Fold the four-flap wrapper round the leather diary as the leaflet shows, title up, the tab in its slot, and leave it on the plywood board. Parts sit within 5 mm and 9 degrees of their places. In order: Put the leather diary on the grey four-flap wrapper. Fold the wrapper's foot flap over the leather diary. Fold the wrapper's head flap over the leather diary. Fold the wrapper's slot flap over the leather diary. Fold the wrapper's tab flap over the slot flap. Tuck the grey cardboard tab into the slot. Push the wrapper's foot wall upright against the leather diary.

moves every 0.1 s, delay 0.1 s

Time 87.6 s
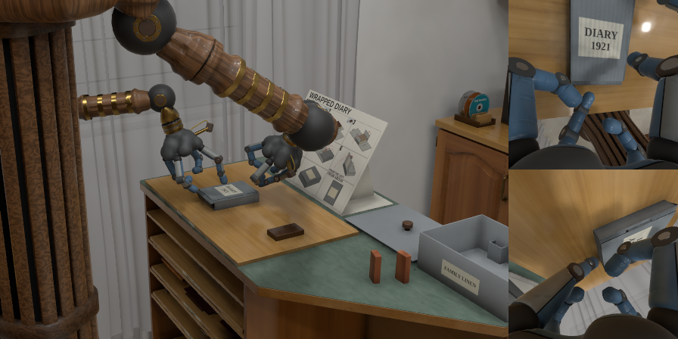C521 R506708774454584527428447544014t500500679i534500632m500534631r465500632e531624654 L459707759535593493592464482075t500584679i534500632m500490679r465500632e331644750

R493516502 L505516496500499500500
R492512496 L505512502
R492504494501501499500e499502497 L506504503
R493500494e501499498 L506500503
R493499496 L505499503m501501500
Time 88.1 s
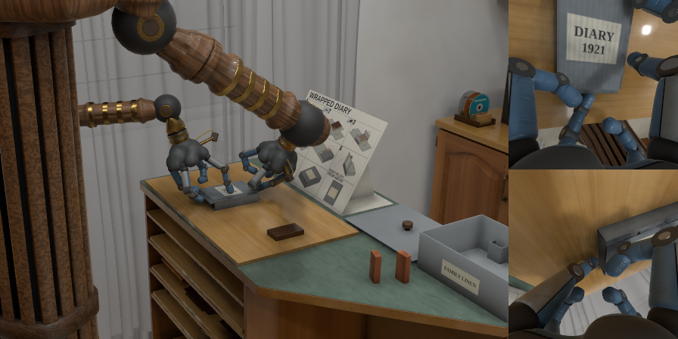C521 R503714777453585524425447539014t500500679i534500632m500534631r465500632e527625659 L463712756535593493592464484075t500584679i534500632m499490679r465500632e335646748

L503499502m502502500
Lm503503499
R503497501 L495497498m504504499
R507492503 L490493495m505503498
R508480504 L490481494m502501499
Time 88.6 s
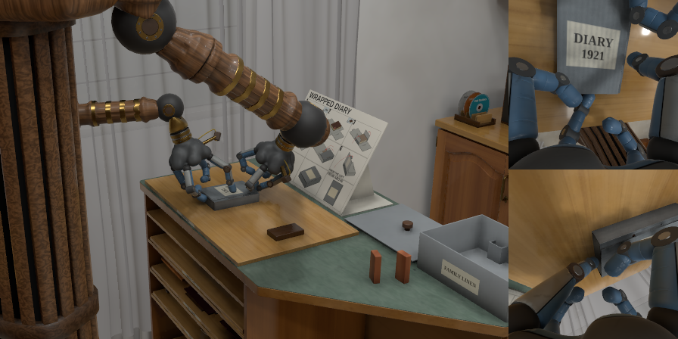C521 R502713777453585524425447539014t500500679i534500632m500534631r465500632e528625659 L464712757535593494592464484074t500584679i534500632m501491679r465500632e336645749

R505469503 L492469496m498499500
R502476501 L495476498m497498501e499496505
R500491500
L499499499m499498501
hold
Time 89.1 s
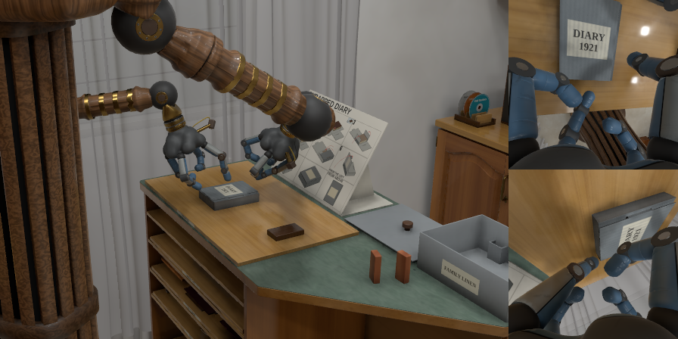C521 R505704778453585524425447539014t500500679i534500632m500534631r465500632e531622659 L461702755535593494592464484073t500584679i534500632m501492678r465500632e333644750

R499498499 L499498499
R499488499 L499489499
R499476499e507489502 L499477499
R499467499e510484501 L499467499
R498462499e510484501 L499462499
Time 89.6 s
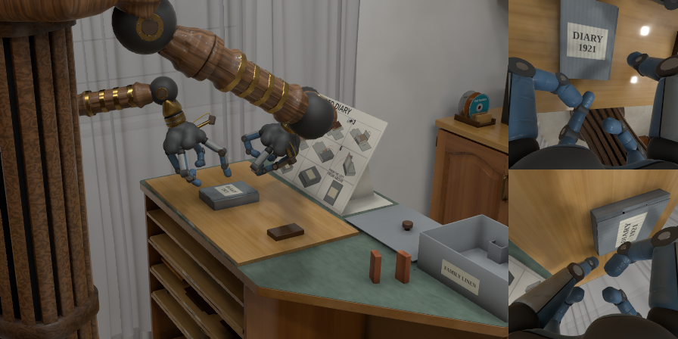C521 R505699778453585525425447539014t500500679i534500632m500534631r465500632e532619658 L461697756535593494592464484074t500584679i534500632m500490679r465500632e333643752

R498464499e508486502 L499464499
R499470499e506488503 L499471500
R499482500 L499483500
hold
hold
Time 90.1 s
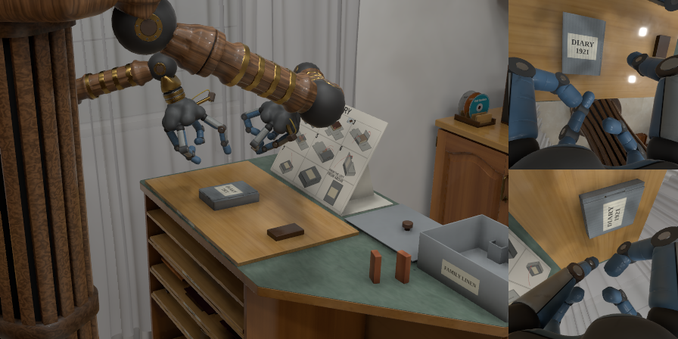C521 R505683778453585524424447539014t500500679i534500632m500534631r465500632e537612656 L461681755535593494592464484074t500584679i534500632m500490679r465500632e335638757

hold
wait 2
R498498499
R498498498
hold
R499499499
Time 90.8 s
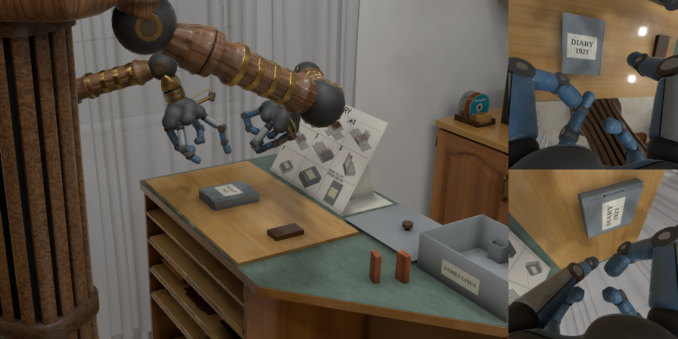C521 R505682778453585524425447539014t500500679i534500632m500534631r465500632e537612656 L462681755535593494592464484074t500584679i534500632m500490679r465500632e335638757

hold
hold
hold
hold
hold
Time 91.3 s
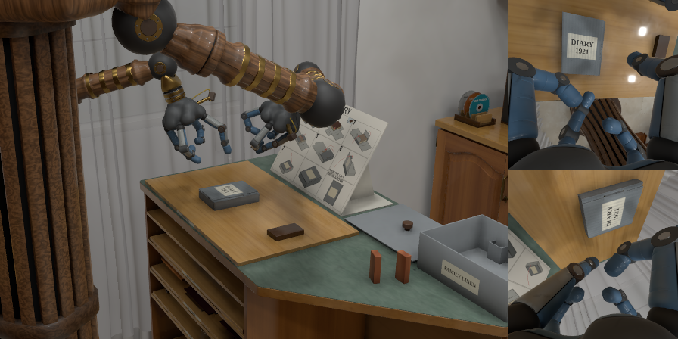C521 R505682778453585524425447539014t500500679i534500632m500534631r465500632e537612656 L462681755535593494592464484074t500584679i534500632m500490679r465500632e335638757

hold
hold
hold
hold
hold
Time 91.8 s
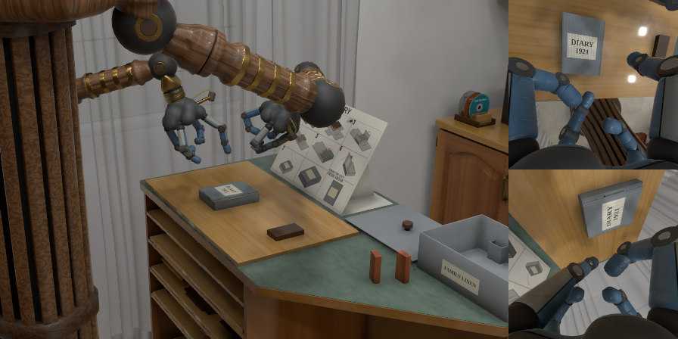C521 R505682778453585524425447539014t500500679i534500632m500534631r465500632e537612656 L462681755535593494592464484074t500584679i534500632m500490679r465500632e335638757

done
